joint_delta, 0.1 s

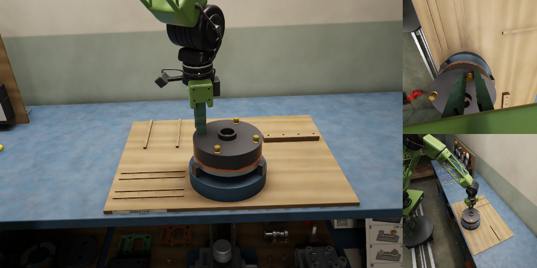R joints 4 31 106 0 43 -133, 798 -51 127, -1 0 -100, 78 63 0, 19. Torso joints 577. Base. Camera 218 -441 538, 71 48 -51, 54 -84 -4

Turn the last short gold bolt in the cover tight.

R500500500500500507489 B500500500
